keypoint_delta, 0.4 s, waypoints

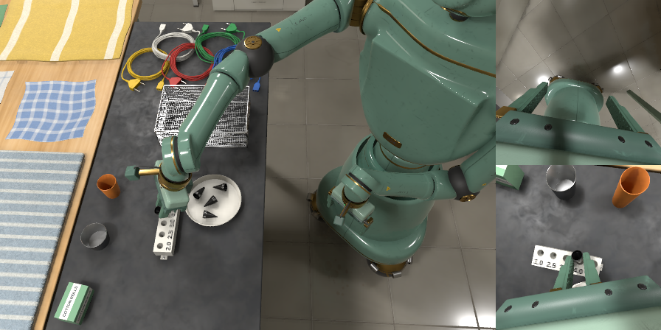R -231 862 412, -37 92 -12, -35 -2 94, 19. L 246 1105 490, 0 100 0, -67 0 74, 110. Camera 1774, -3 85 52, 100 4 0

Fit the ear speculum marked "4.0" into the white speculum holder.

R511508504499500504502500496 L500500500
